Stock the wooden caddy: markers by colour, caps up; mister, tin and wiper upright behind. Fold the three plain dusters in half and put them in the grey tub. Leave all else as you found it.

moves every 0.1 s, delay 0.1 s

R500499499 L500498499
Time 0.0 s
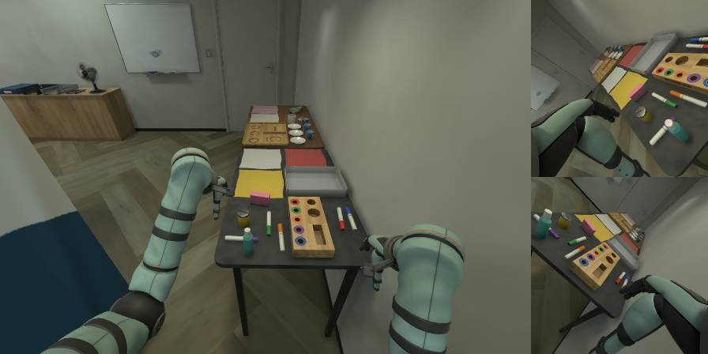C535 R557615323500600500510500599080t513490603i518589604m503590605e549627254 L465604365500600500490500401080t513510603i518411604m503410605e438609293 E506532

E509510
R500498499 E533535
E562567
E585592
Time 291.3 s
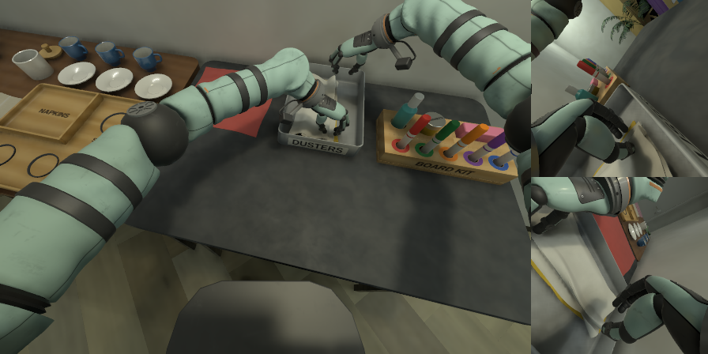C562 R550594382508595531403500523025t513520605i518558605m504558605e589551295 L540611344520598508404517522016t513475605i518447605m504447605e456562299 E500549

L501499497
L502499497
L504498497
L504498497
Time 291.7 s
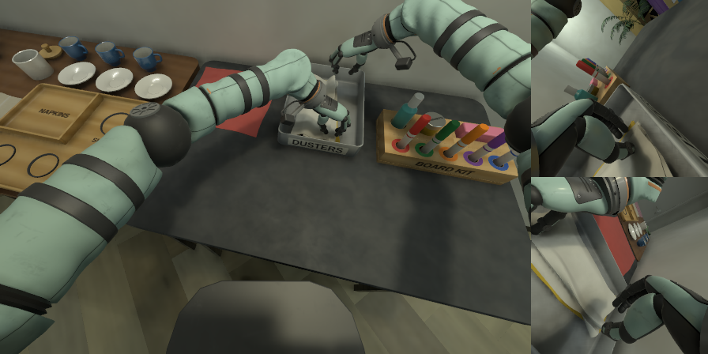C562 R550594382508595531403500523025t513520605i518558605m504558605e589551295 L541611344519598508404517522016t513475605i518447605m504447605e457562299 E500549

L504498497
L504498497
L503498497
L502498497
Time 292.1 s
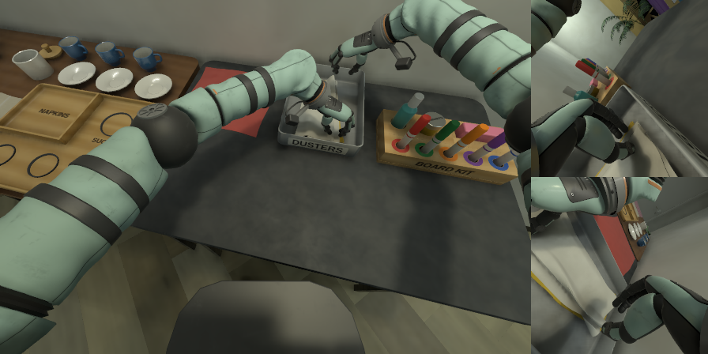C562 R550594382508595531403500523025t513520605i518558605m504558605e589551295 L544611343519598508404517522016t513475605i518447605m504447605e460562298 E500549

Lt500499499
hold
L499498498
hold
Lt500500501
L498495498
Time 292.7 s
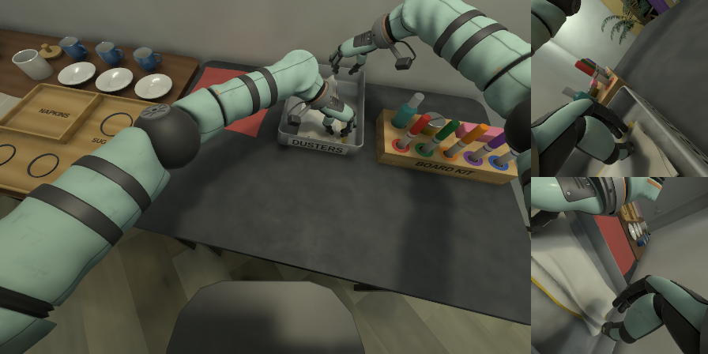C562 R550594382508595531403500523025t513520605i518558605m504558605e589551295 L544611343519598508404517522015t513474604i518447605m504447605e461562298 E500549

L498492498
hold
L499497498
hold
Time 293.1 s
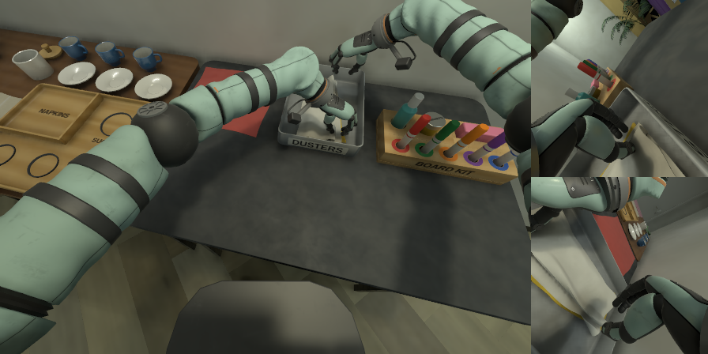C562 R550594382508595532403500523025t513520605i518558605m504558605e589551295 L544610343519598508404517522015t513475605i518447605m504447605e460561298 E500549

hold
L497495498500500501500t500502500i500498500m500498500
L496492499500500502500t500508500i500492500m500493500
L495494499500500503500t500513500i500487500m500487500
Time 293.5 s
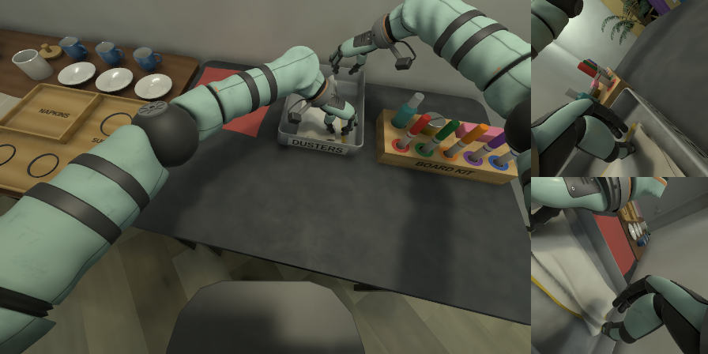C562 R550594382508595531403500523025t513520605i518558605m504558605e589551295 L544609343519598508404517522016t513475605i518447605m504446605e460561298 E500549

L495497499500500503500t500512500i500488500m500488500
L495498500501500504500
L495499500501500504500
L494499499501500504500
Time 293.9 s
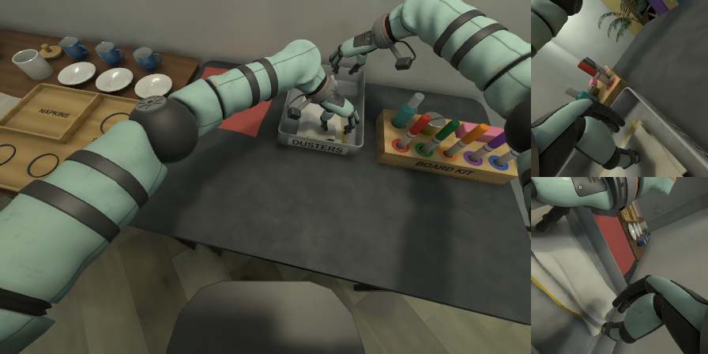C562 R550594382508595531403500523025t513520605i518558605m504558605e589551295 L542608344514599508403512522041t512487605i518434606m504433605e461559299 E500549

L494499499501500504500
L495499500500500503500
L495499499500500503500
L496501499501500503500
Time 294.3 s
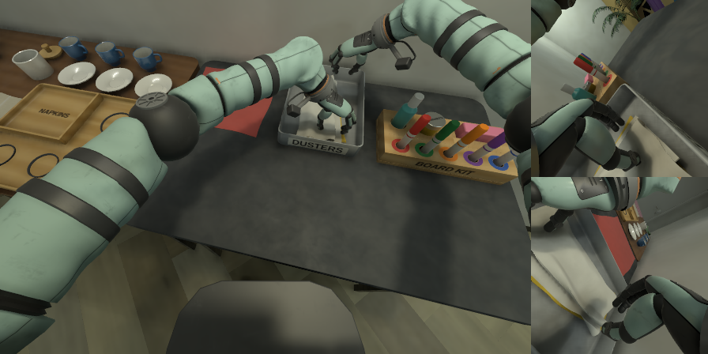C562 R550594382508595531403500523025t513520605i518558605m504558605e589551295 L541609344508599509403506522043t512488605i518433605m504433605e462558298 E500549

L497503499
L497504498500500501500
L498504498
L498503498
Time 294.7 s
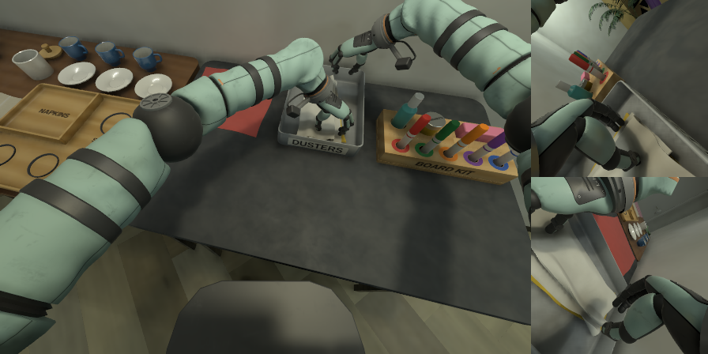C562 R550594382508595531403500523025t513520605i518558605m504558605e589551295 L540611345505599509403503522043t512488605i518433605m504432605e463558298 E500549

L498501498
L498500498
hold
Lt501501499
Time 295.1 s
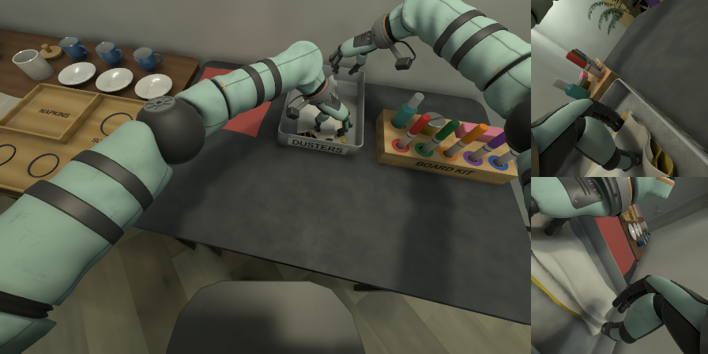C562 R550594382508595532403500523025t513520605i518558605m504558605e589551295 L539612345505599509403503522043t512488605i518433605m504433605e464558298 E500549

hold
hold
L499499497500500500500t501501500
L499499497501500501500
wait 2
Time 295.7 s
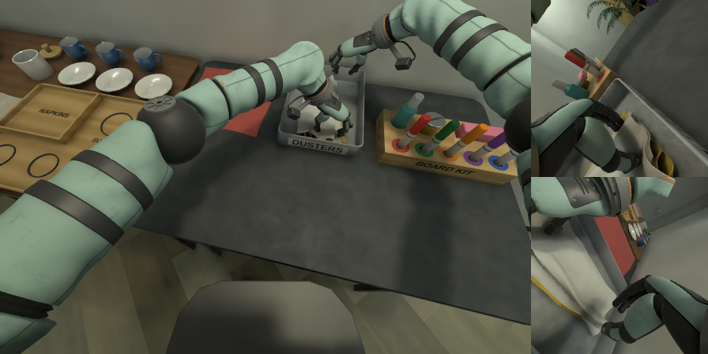C562 R550594382508595531403500523025t513520605i518558605m504558605e589551295 L540612345504599510403502522044t512489604i518433605m504433605e464558298 E500549

Lt502493501
hold
Lt502492501
Lt502491500
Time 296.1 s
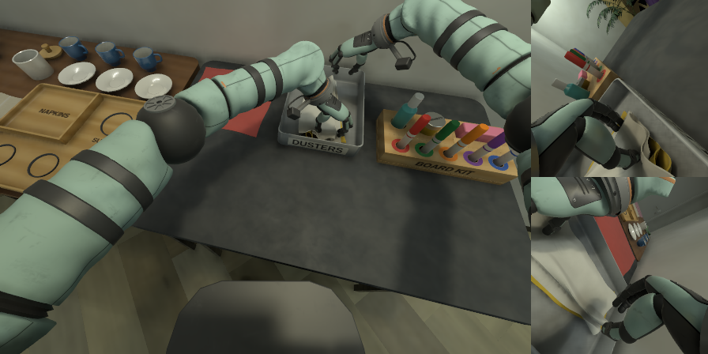C562 R550594382508595532403500523025t513520605i518558605m504558605e589551295 L540612345504599510403501522040t513485605i518432605m504433605e464558298 E500549

L499499498t502491500
Lt502491500
hold
hold
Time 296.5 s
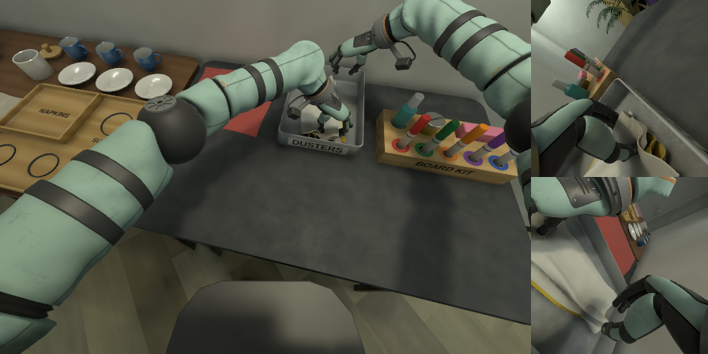C562 R550594382508595531403500523025t513520605i518558605m504558605e589551295 L540612345504599510403501522032t514477605i518432605m504433605e464558298 E500549

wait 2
Lt500505500
Lt500506500
Lt500507500
Lt500508500
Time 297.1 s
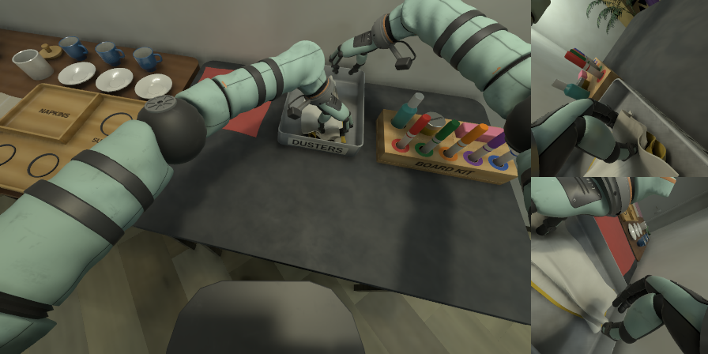C562 R550594382508595532403500523025t513520605i518558605m504558605e589551295 L540612345504599510403501522032t514477605i518432605m504433605e464558298 E500549

Lt500508500
Lt500508500
Lt499508500
hold
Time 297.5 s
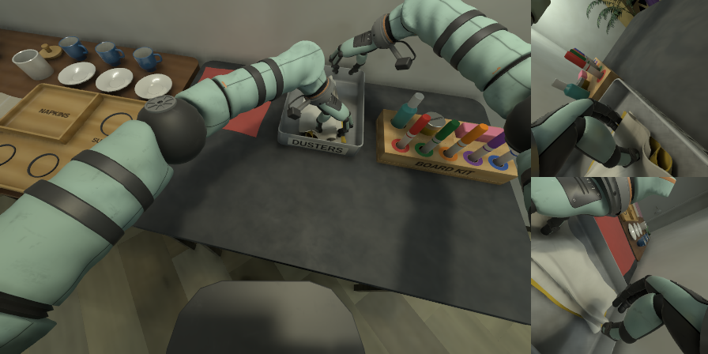C562 R550594382508595532403500523025t513520605i518558605m504558605e589551295 L540612345504599510403501522040t514486605i518432605m504433605e464558298 E500549

hold
hold
L498496498
L498493498
L497489498
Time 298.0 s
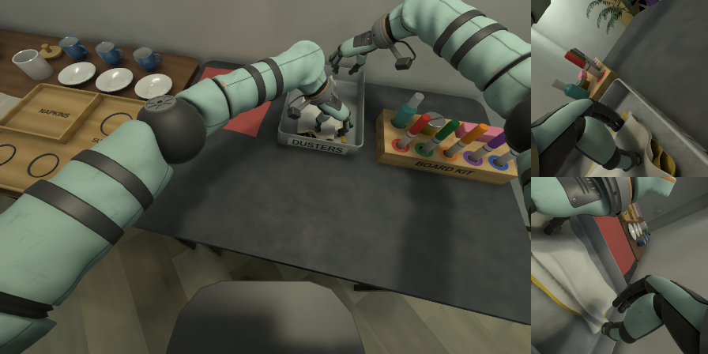C562 R550594382508595531403500523025t513520605i518558605m504558605e589551295 L540612345504599510403501522044t513489605i518433605m504433605e464558298 E500549

L496485498e498490502
L494482497e494488504
L492480497
L489481497
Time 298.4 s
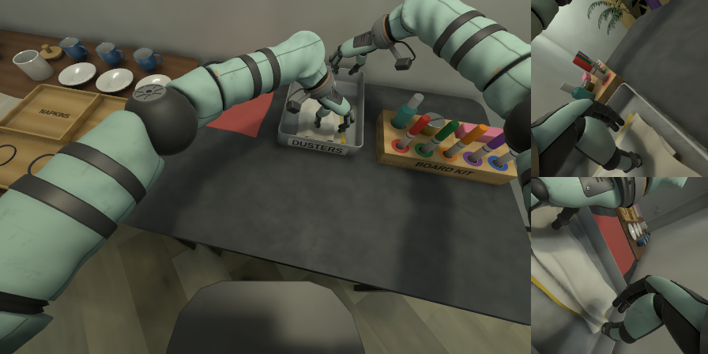C562 R550594383508595532403500523025t513520605i518558605m504558605e589551295 L539608345504599510403501522045t513490605i518433605m504432605e461554299 E500549

L487483497
L486486497
L487489497
L492493497
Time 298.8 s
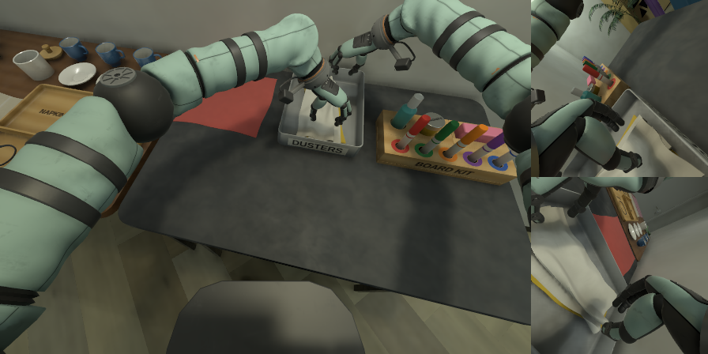C562 R550594383508595531403500523025t513520605i518558605m504558605e589551295 L534600344504599511403501522045t513490605i518433605m504432605e453551302 E500549

hold
hold
hold
hold
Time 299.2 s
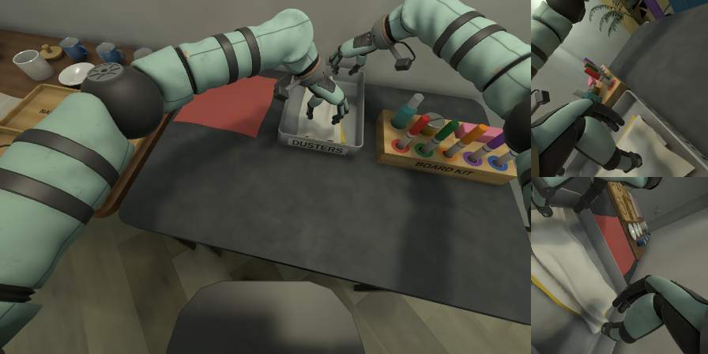C562 R550594383508595532403500523025t513520605i518558605m504558605e589551295 L532599344504599510403502522045t513490605i518433605m504432605e451550302 E500549

Lt501496500
Lt502488500
hold
L499498498t502489500
hold
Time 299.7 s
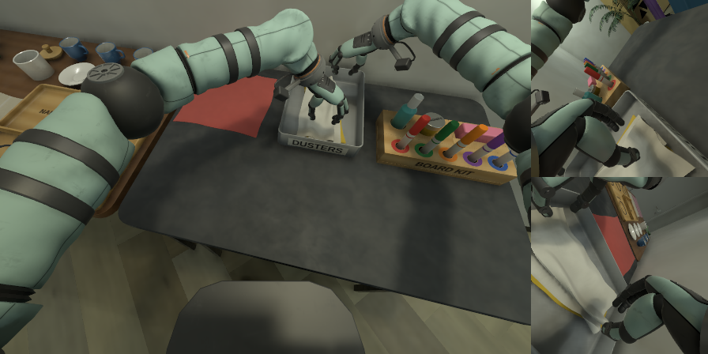C562 R550594383508595532403500523025t513520605i518558605m504558605e589551295 L532599344504599510403502522037t514482605i518433605m504432605e451550302 E500549

hold
hold
hold
hold
L501501499
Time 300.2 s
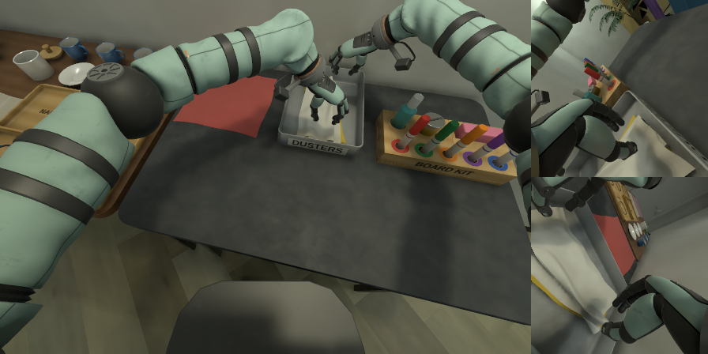C562 R550594383508595531403500523025t513520605i518558605m504558605e589551295 L532598344504599510403502522031t515476605i518433605m504432605e451550302 E500549

L504504499499500501500
L506507498
L508508498
L509510498
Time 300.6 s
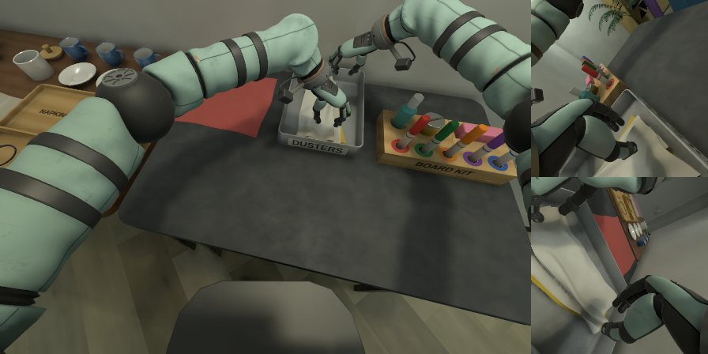C562 R550594383508595531403500523025t513520605i518558605m504558605e589551295 L534601344503600509403501522031t515476605i518433605m504432605e454551302 E500549

L508511499500500501500
L507510499
L506509498
L504509498
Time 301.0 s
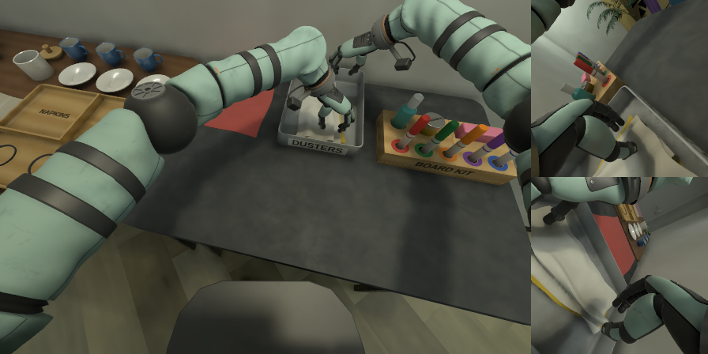C562 R550594383508595531403500523025t513520605i518558605m504558605e589551295 L539607344502600508403500523031t515476605i518433605m504432605e462554299 E500549

L502508498
L500506498
L499505498
L498503497500500500500
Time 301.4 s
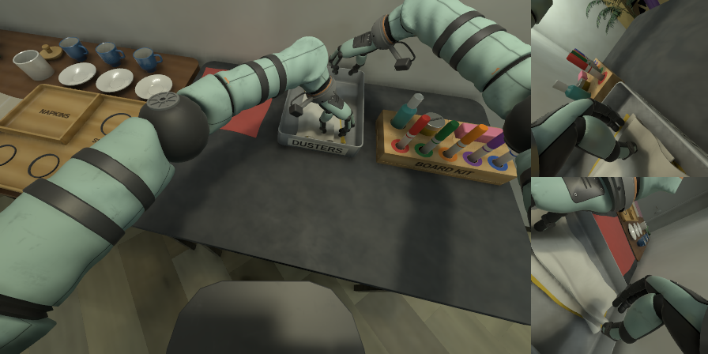C562 R550594383508595531403500523025t513520605i518558605m504558605e589551295 L540611344502600509403500523031t515476605i518433605m504432605e465556297 E500549

L498502497
hold
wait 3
L497499498
hold
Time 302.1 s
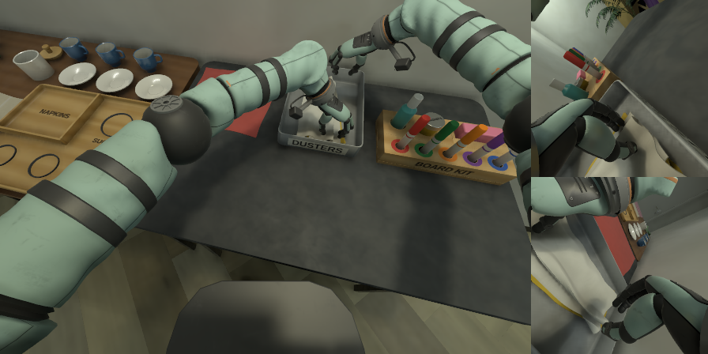C562 R550594383508595531403500523025t513520605i518558605m504558605e589551295 L540612344502600508403500523031t515476605i518433605m504432605e466557297 E500549

hold
hold
Li500505501m499504501
Li501503501
Li501503501
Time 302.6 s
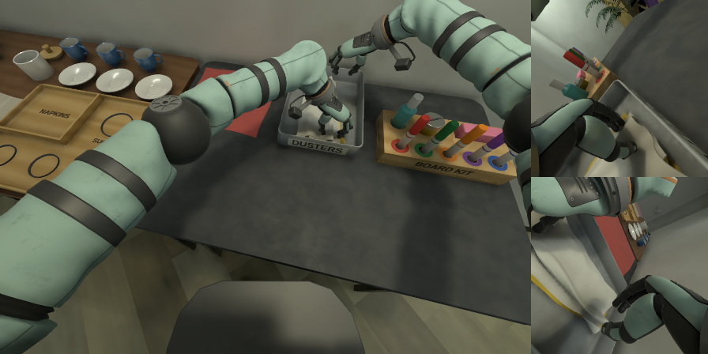C562 R550594383508595531403500523025t513520605i518558605m504558605e589551295 L540612344502600508403500523029t515475605i518434606m503434606e466558297 E500549

Li501503501m500503501
Lm500503501
Li500504501m500504501
Li500505500m500505500
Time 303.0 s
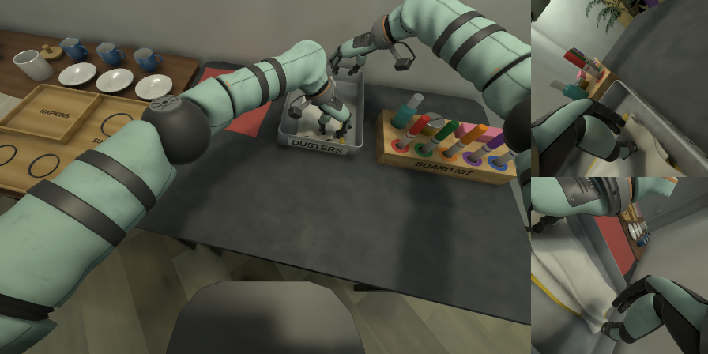C562 R550594383508595532403500523025t513520605i518558605m504558605e589551295 L540612344502600508403500523026t515476605i519436607m503438607e466557297 E500549

Li500506500m500505500
Li500507499m500506499
Li500507499m500506499
Li500507499m500506499
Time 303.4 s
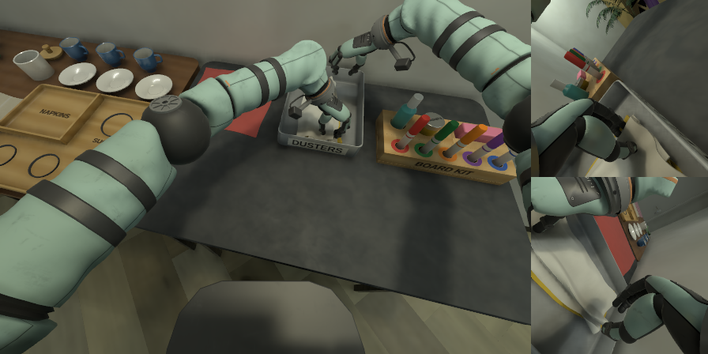C562 R550594383508595532403500523025t513520605i518558605m504558605e589551295 L540612344502600508403500523021t515476605i519441607m503444607e466557297 E500549

L498499498m500505499
Li499505499m501505498
Li499505499m501504499
Li499505499
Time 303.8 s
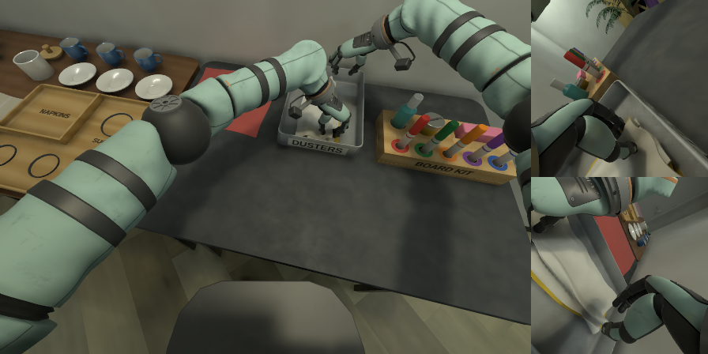C562 R550594383508595532403500523025t513520605i518558605m504558605e589551295 L540612344502600508403500523016t515476605i519446607m503449606e466557297 E500549

Li500505499
Li500505499
hold
Lt498494499i500505499m500503500
L498497498t498492499i500507500m500505500
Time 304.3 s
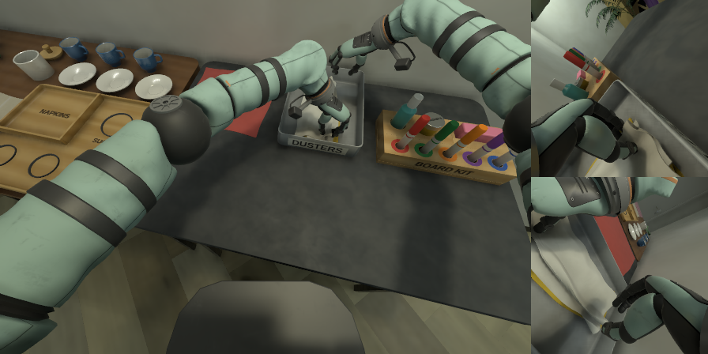C562 R550594383508595532403500523025t513520605i518558605m504558605e589551295 L540612344502600508403500523013t515477605i518450606m504452605e466557297 E500549

L498496498t498492499m500505500
Lt499494500i500507499m500505500
L498497497t499495500i500508498m500505500
Lt500495500m500506500
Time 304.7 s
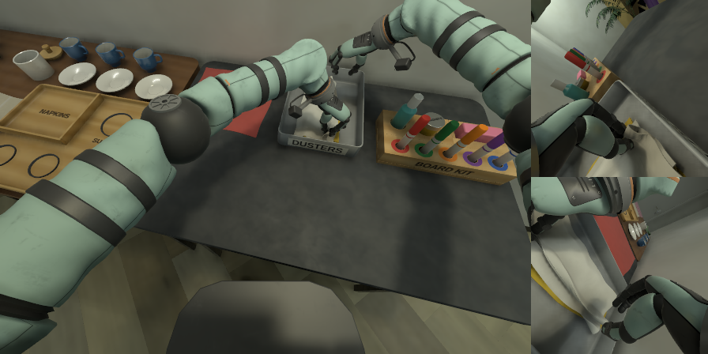C562 R550594383508595531403500523025t513520605i518558605m504558605e589551295 L540612344502600508403500523000t513470605i518457606m504457606e466557297 E500549

L498497498t500493499
Lt500493498i499504499m500502498
Lt501487496i498507497m500504497
Lt502481494i497511495m500507496
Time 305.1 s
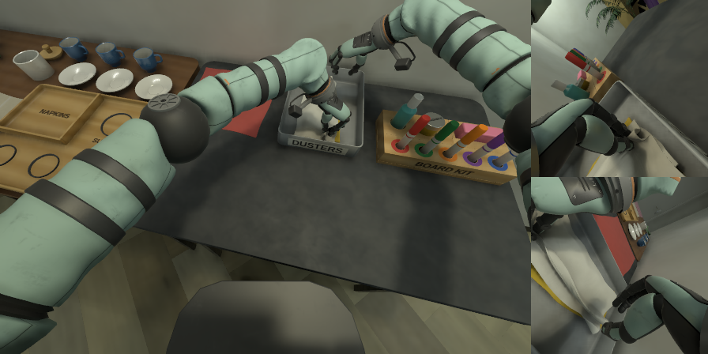C562 R550594383508595532403500523025t513520605i518558605m504558605e589551295 L540611344502600508403500523000t512470606i519459605m504459606e466557297 E500549

L498497497t502480493i498512495
hold
hold
hold
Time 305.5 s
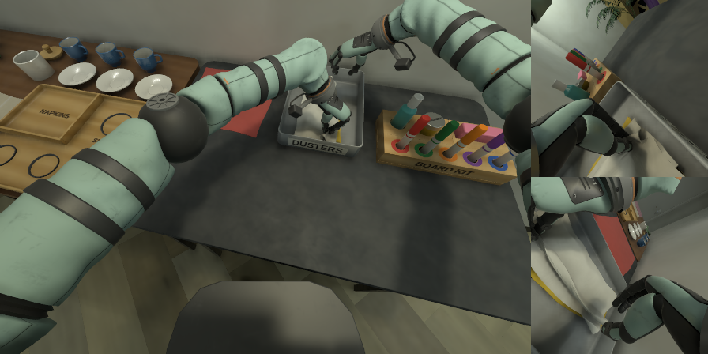C562 R550594383508595531403500523025t513520605i518558605m504558605e589551295 L540611344502600508403500523000t510470606i514459605m502460606e465557297 E500549

L500496498500500499500
L501495497500500497500
L500494496501500496500
L500494497501500497500
L501495497500500497500
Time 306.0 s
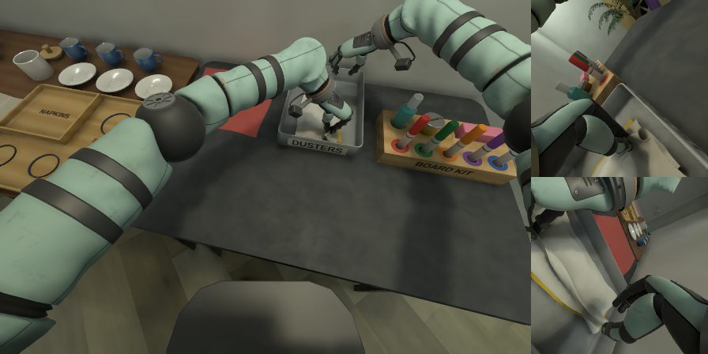C562 R550594383508595531403500523025t513520605i518558605m504558605e589551295 L540610344505599509403503523000t510470606i514459605m502460606e463557298 E500549

L502496497500500496500
L503497497500500496500
L503498497500500497500
L503498497500500497500
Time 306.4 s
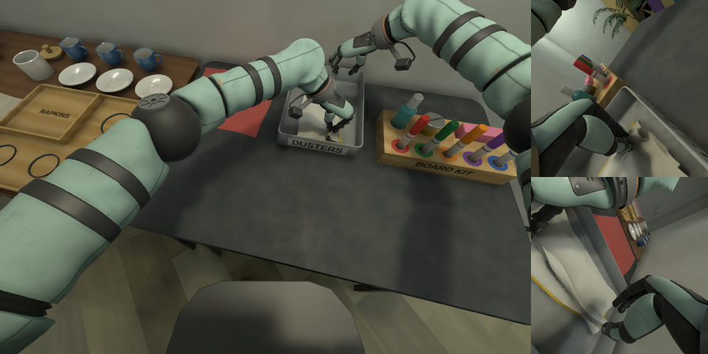C562 R550594383508595531403500523025t513520605i518558605m504558605e589551295 L542609343510599509403508523000t510470606i515459605m502460606e462558298 E500549

L502498497500500497500
L502498496500500497500
L502498497500500497500
hold
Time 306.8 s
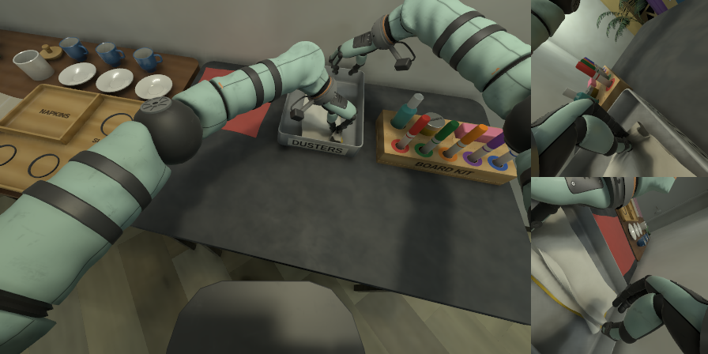C562 R550594383508595531403500523025t513520605i518558605m504558605e589551295 L544609343514599509403512523000t510470606i515459605m502460606e462559298 E500549

hold
hold
L499499498500499499500
L499500499500499498500
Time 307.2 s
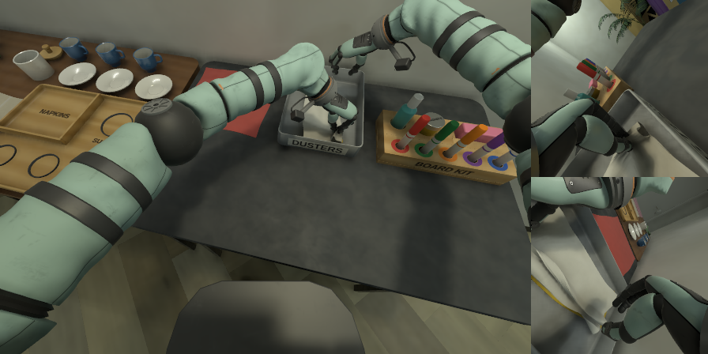C562 R550594383508595531403500523025t513520605i518558605m504558605e589551295 L545609343516598508404514522000t510470606i515459605m502460606e462560298 E500549

L499500500500500498500
L500500500
L500500500500500499500
L499499500500500498500
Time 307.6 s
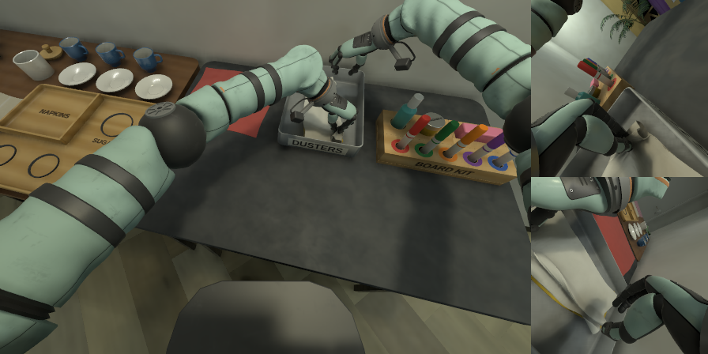C562 R550594383508595531403500523025t513520605i518558605m504558605e589551295 L545610344518598508404516522000t510470606i515459605m502460606e464561297 E500549

hold
hold
L499498498t504480493
L501498497t503487495i502507497m501501498
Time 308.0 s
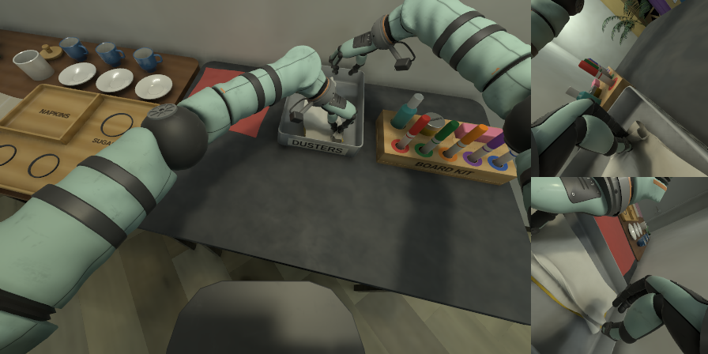C562 R550594383508595531403500523025t513520605i518558605m504558605e589551295 L546610344520598508404517522000t510470606i515459605m502460606e464561297 E500549

L502498497t503498498i503495500m501492499
L501497497t502506499i502486501m501488499
L501495497t502507499i502484500m501487500
L500492497t501508500i501487500m501490500
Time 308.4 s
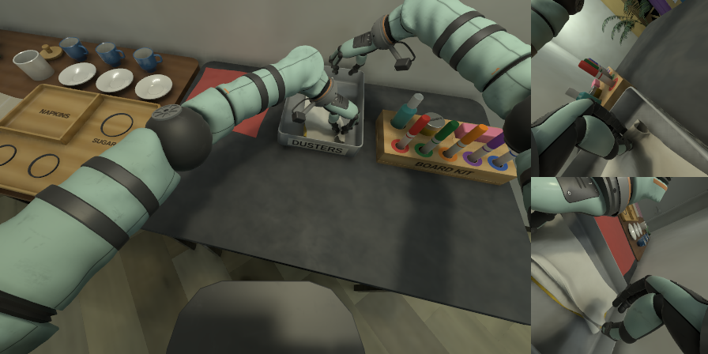C562 R550594383508595531403500523025t513520605i518558605m504558605e589551295 L547610344520598508404517522007t512472604i517452605m503452605e466561296 E500549

L498487497t500504500i501495500
L496483498i500499500
L493480498m500499500e491489506
L488477498
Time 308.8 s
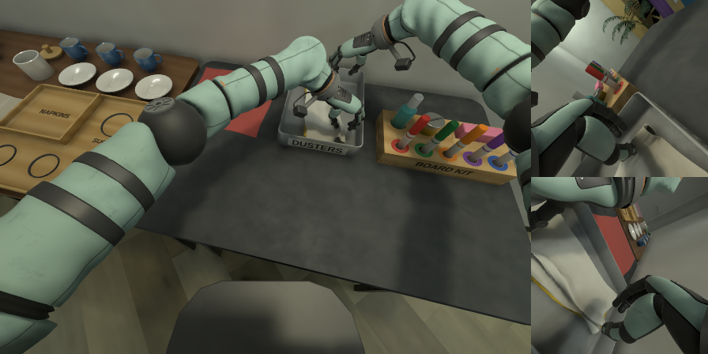C562 R550594383508595531403500523025t513520605i518558605m504558605e589551295 L547604344520598508404517522020t513477604i518444605m504445605e464559297 E500549

L483478498
L480481498
L478485498
L479489498
